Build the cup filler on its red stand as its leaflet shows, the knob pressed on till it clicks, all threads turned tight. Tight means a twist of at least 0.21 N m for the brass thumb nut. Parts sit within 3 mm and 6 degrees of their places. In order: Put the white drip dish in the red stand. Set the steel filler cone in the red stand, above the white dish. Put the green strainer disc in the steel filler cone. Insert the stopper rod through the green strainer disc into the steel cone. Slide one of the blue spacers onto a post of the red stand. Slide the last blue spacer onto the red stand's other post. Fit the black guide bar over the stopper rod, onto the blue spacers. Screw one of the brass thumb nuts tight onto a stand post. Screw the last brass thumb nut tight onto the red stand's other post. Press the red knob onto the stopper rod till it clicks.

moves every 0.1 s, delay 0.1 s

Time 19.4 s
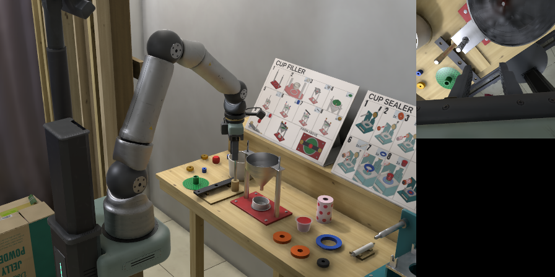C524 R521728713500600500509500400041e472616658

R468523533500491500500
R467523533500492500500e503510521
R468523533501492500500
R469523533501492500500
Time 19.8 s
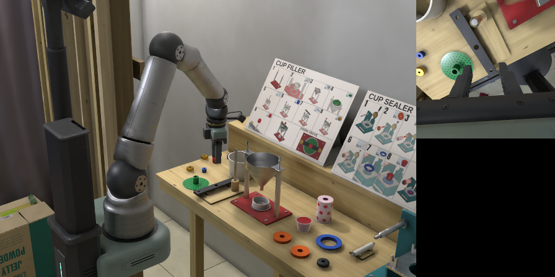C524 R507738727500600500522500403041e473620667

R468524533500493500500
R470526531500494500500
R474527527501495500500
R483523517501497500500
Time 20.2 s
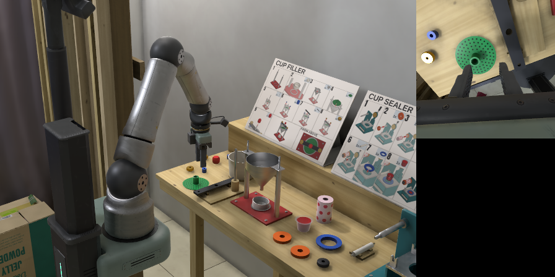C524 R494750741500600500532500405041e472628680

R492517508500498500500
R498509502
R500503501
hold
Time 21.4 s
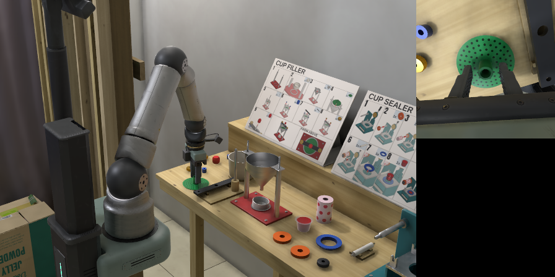C524 R491767743500600500533500406041e474637690

R500502500
hold
hold
R500500500500500501460
R500500500500500501460
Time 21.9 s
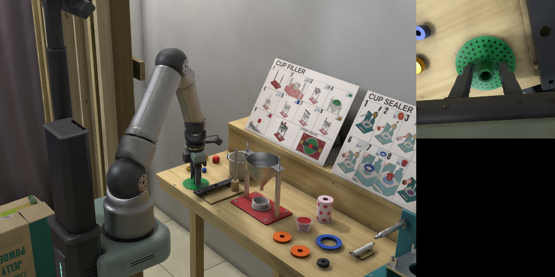C524 R491767743500600500533500406037e475637690

R500500500500500500463
hold
hold
hold
R501492500
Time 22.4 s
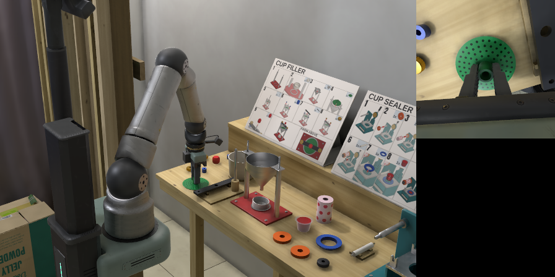C524 R491767743500600500533500406021e475637690

R501483499
R503470497
R507459495
R511453492
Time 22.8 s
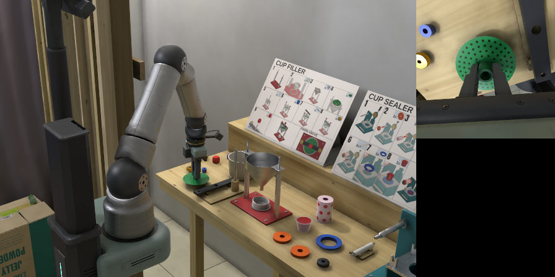C524 R493757743500600500533500406021e473630683

R514453489
R517454487
R519456485
R521458484
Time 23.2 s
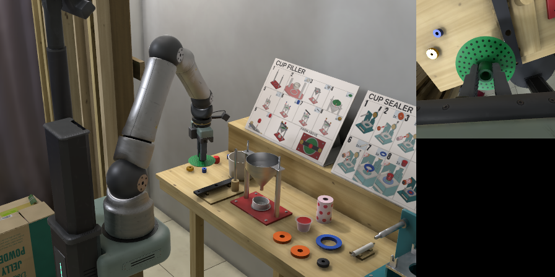C524 R499736737500600500534500406021e471621670

R523459483
R525460481
R527462480
R529465478
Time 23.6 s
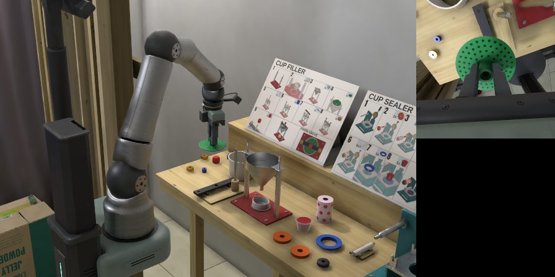C524 R510718729500600500533500406021e469616659

R531468477
R533472475
R535476474
R537483472
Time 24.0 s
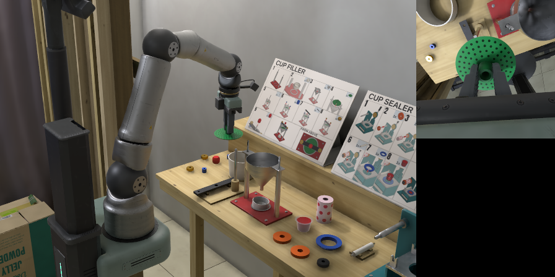C524 R524704718500600500533500406021e470614652

R538490471500500500500
R538503471
R535515473
R528526479
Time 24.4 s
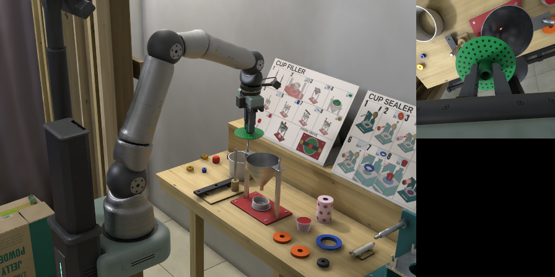C524 R540702705499600500533501406021e476615650

R520533485
R511529492
R504520497
R500509499
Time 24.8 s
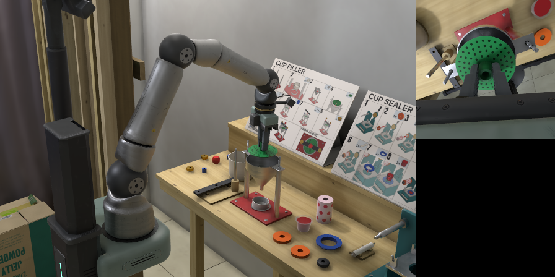C524 R548715699499600500533501406021e481618652

R500503500
hold
hold
R499505500
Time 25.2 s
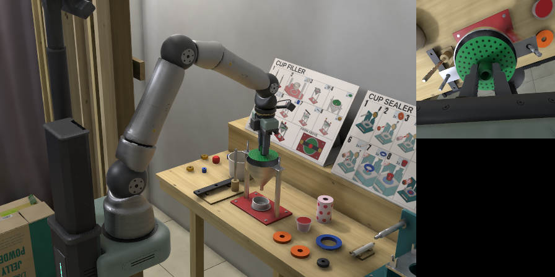C524 R548716699499600500533500406021e482618652

R499510500
R500513500
R500513500
R500516500
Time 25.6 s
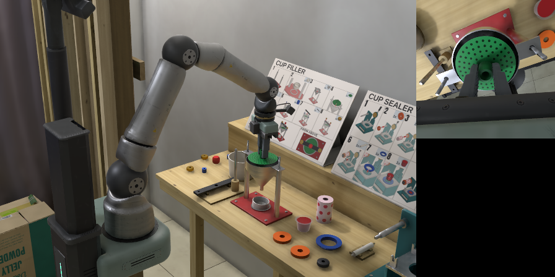C524 R548721699499600500533500406021e483619654

R500519500
R500517500
R500513500
R500509500
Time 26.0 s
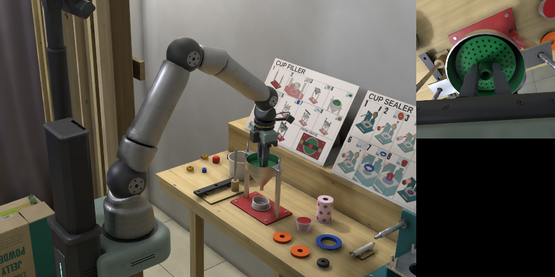C524 R548728699499600500533500406021e486621656

R500506500
R500503500
hold
hold
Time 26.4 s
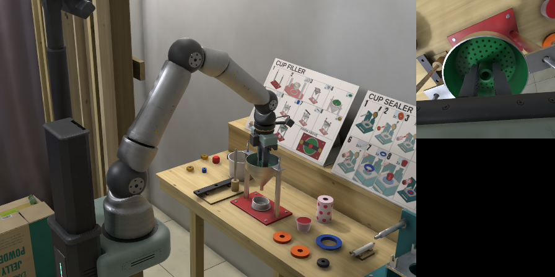C524 R548730699499600500533500406021e487621656

R500501500500500500517
hold
hold
hold
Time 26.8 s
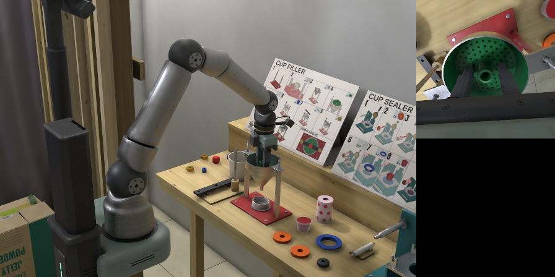C524 R548731699500600500533500406038e487621656

hold
R500500500
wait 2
R500492500
R500482500
R499468501500502500500
R497457504500504500500
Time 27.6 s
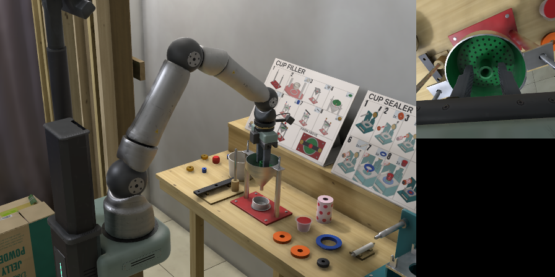C524 R548725699499600500533500406038e484619654

R490456513500508500500
R483464523500511500492
R477475532499513500500
R473486538499514500500
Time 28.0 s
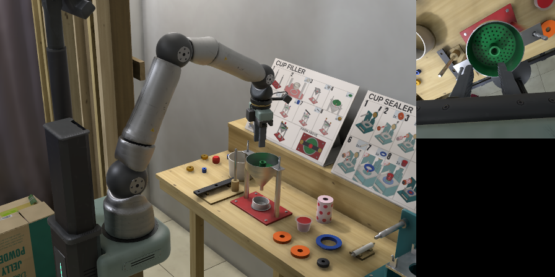C524 R542707707500600500520500402030e476616654

R471499541500515500500
R472511538500514500500
R477523530500512500500
R484531522501510500500
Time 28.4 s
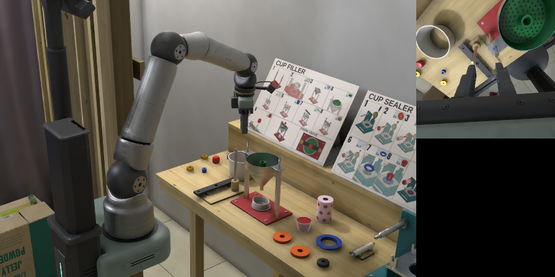C524 R530709724500600499498499400030e474618662

R492529511501507500500
R497521504500504500500
R499510501
hold
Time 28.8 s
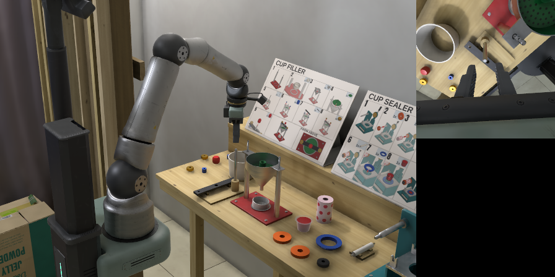C524 R527720728500600499488499401030e476621666

hold
R501509499
R501518500
R500523500501500500500
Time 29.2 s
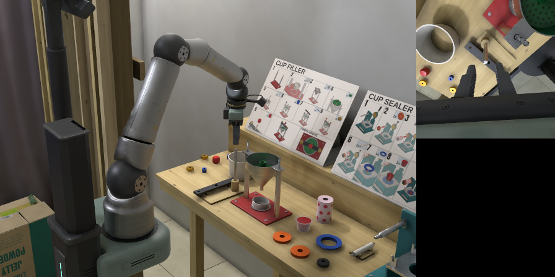C524 R527723728500600500489500401030e477622667

R499523500
R500520500
R500517500
R500512500
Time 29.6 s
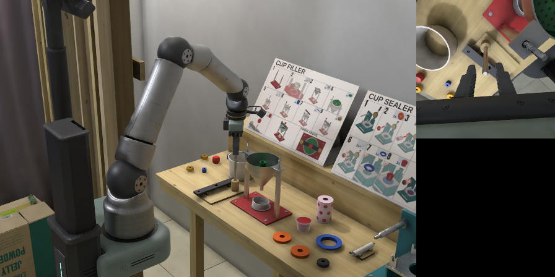C524 R527732728500600501489501401030e479624670

R500507500
R500503500
hold
hold
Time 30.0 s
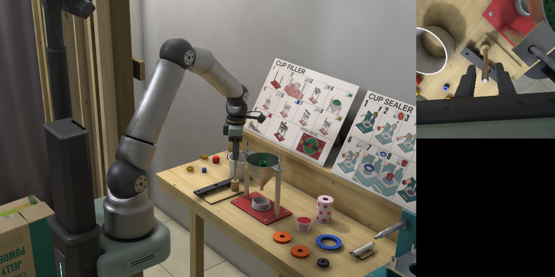C524 R527735728500600501489501401030e479625671

R500500500500500500470
hold
hold
hold
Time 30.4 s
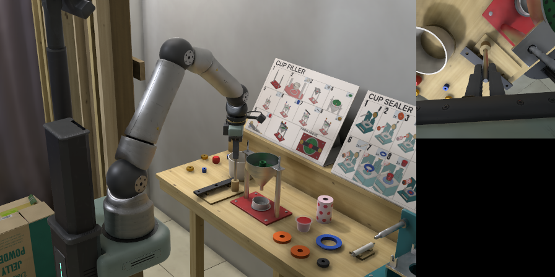C524 R527735728500600501489501401009e479625671

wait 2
R500491500
R500480500
R500466500
R502455500500499500500
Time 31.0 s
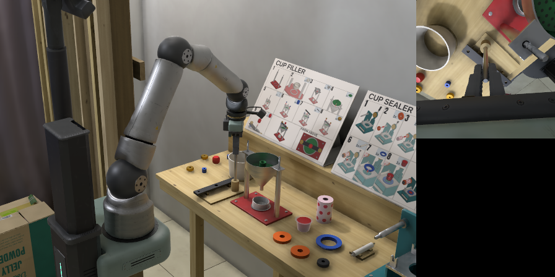C524 R527726728500600501489501401009e477622668

R509451500500494500500
R518452499500490501500
R527457496499487501500
R533460492500484500500
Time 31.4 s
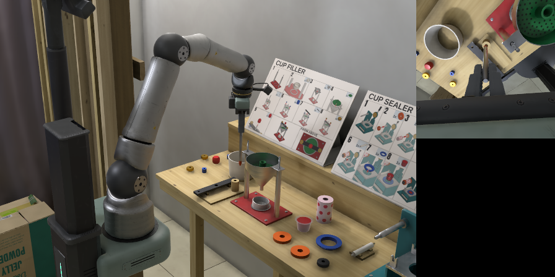C524 R534705727499600500503500400009e477620663

R534463484500483499500
R532466476500482499500
R525470467500482500500
R517476460500483500500
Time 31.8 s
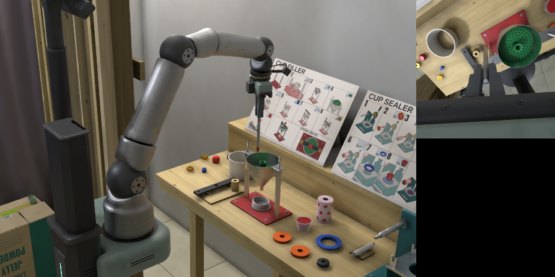C524 R548690717500600500530500405009e481619657

R505485457500486500500
R497495459500489500500
R496505472500493500500
R497510486500497500500
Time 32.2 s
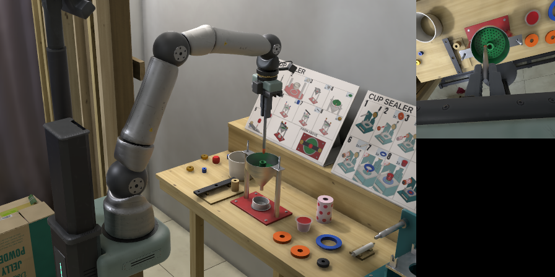C524 R548687700500600501546501411009e476614648

R498507496499499500500
R499502499
hold
hold
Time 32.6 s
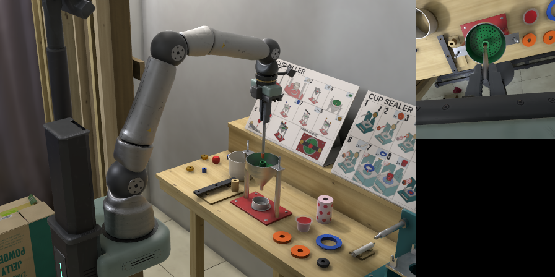C524 R548689699500600500547500412009e475614647

R500503500
R500507500
R500510500
R500512500
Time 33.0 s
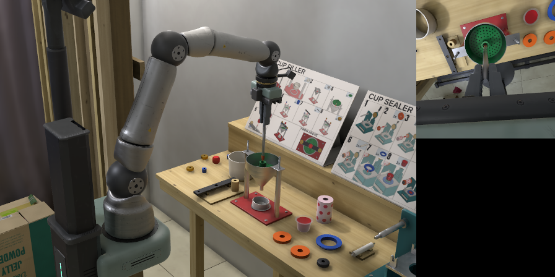C524 R548692699500600500547500412009e476614648

R500518500
R500523501
R500527500
R500528500
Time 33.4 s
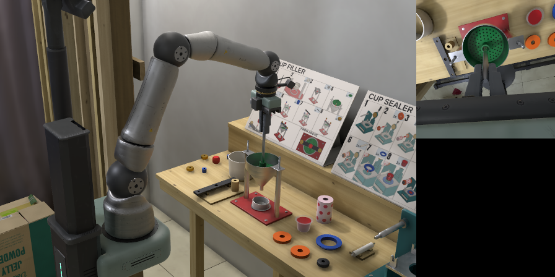C524 R548702699500600500547500412009e478615649

R500528500
R499525500
R500520500
R500515500
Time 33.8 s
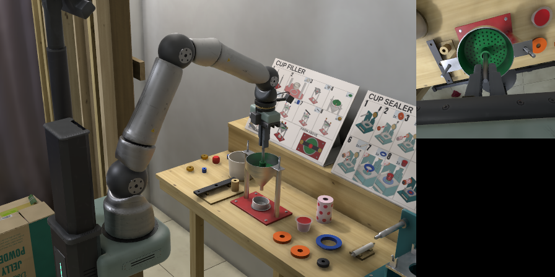C524 R548713699500600500547500412009e481617651

R500509500
R500505500
R500503500
hold
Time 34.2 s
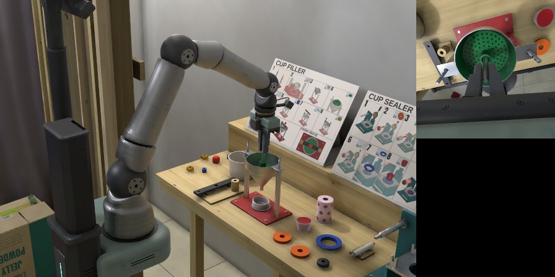C524 R548716699500600500547500412009e482618652

hold
R500501500500499500517
hold
R500500500500500500500
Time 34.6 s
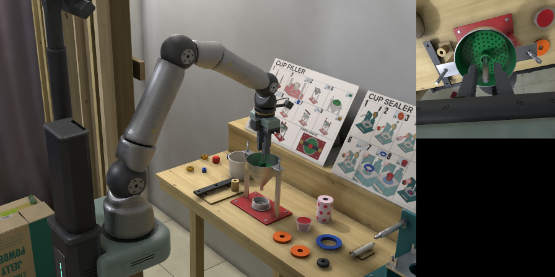C524 R548716699500600500547500412026e482618652

hold
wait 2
R500492500
R500483500
R499472501
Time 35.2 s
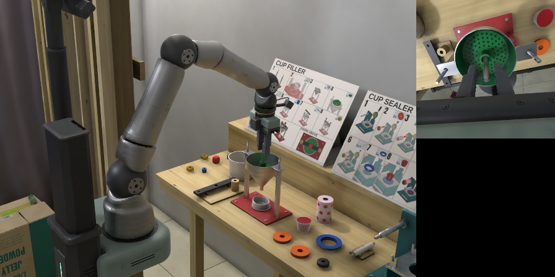C524 R548713699500600500547500412026e480617651

R498465503
R494471508
R489481516500500500512
R482495526
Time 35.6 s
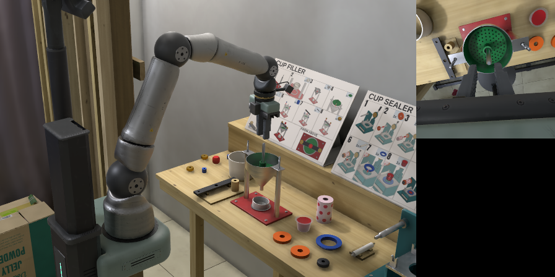C524 R546701702500600500547500412026e476615650

R475506534
R473513538
R473517538
R473520537
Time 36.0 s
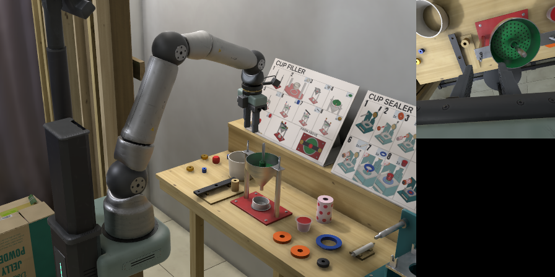C524 R535704717500600500547500412038e476617656

R473521537
R473521537
R474522536
R474524536
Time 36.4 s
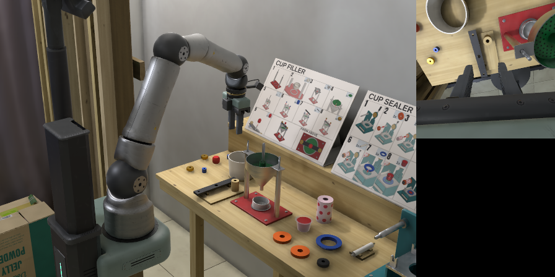C524 R523713734500600500547500412038e476621666

R474525536
R475525535
R476526534
R476529533
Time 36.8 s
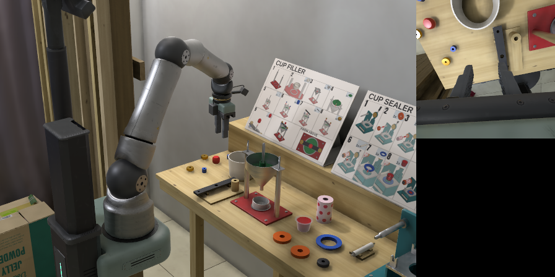C524 R512724750500600500547500412038e476628678

R477532532
R480536528e502523526
R483539524
R487542518
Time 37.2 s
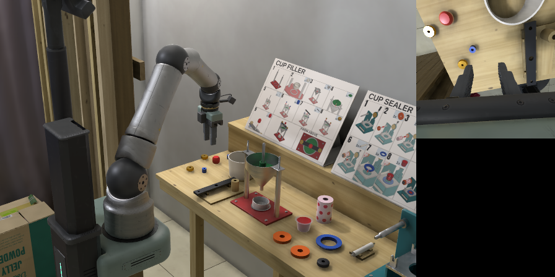C524 R503740763500600500547500412038e476638690

R491542512
R496532506
R499520502
R500509500
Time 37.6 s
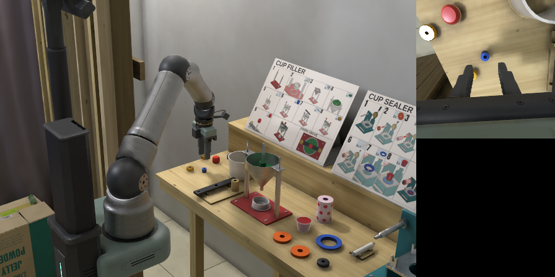C524 R499756768500600500547500412038e477646697

hold
R500500500
hold
R500502500
R500509500
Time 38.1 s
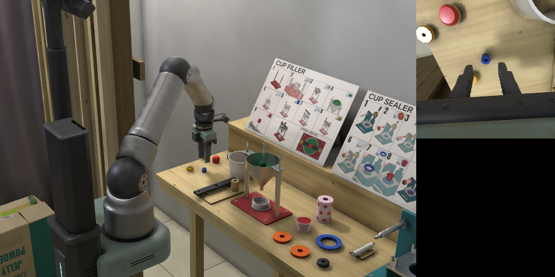C524 R499757768500600500547500412038e477647697

R500518499
R500523499
R500522500
R499517500
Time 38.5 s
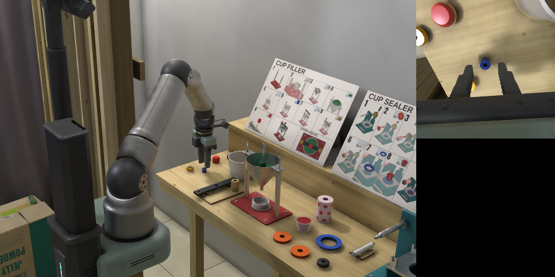C524 R499765768500600500547500412038e478651700

R500512501
R500506500
hold
hold
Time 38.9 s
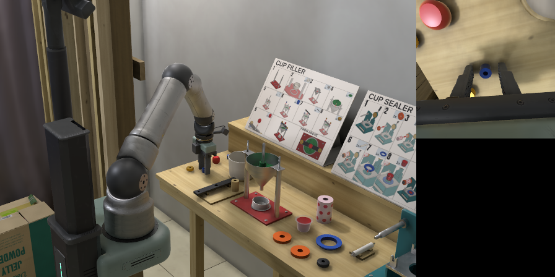C524 R499770768500600500547500412038e478653701

hold
R500500500500501500462
hold
hold
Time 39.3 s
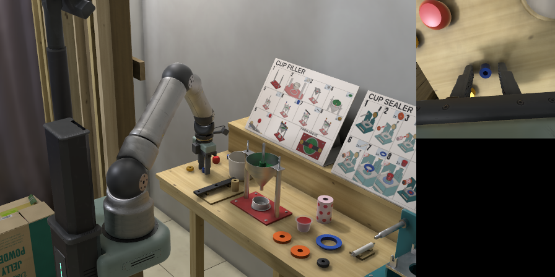C524 R499770768500600500546500411021e478653701

hold
hold
hold
R500492500
R501483499
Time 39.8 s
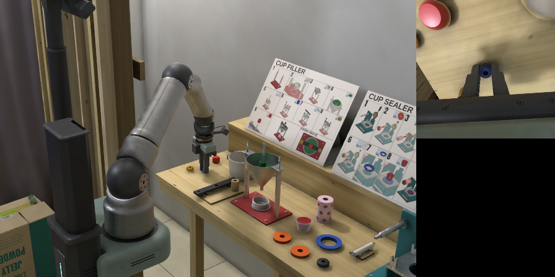C524 R499768768500600500546500411017e478652701

R504471494500499500500
R508461489499498501500
R512457482499498501500
R516458478500498500500
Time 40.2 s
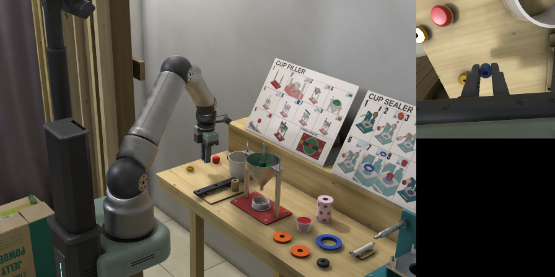C524 R503752763500600500548500413017e478642693

R517459476500498500500
R518460474500497500500
R520462473500497500500
R520464472499497500500
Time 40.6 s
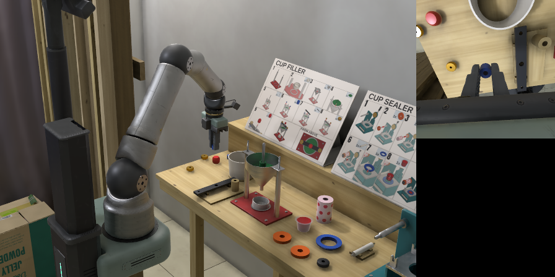C524 R511734752500600501552501415017e478630680

R521465470499497500500
R522466469500497500500
R523469468500497500500
R524471467
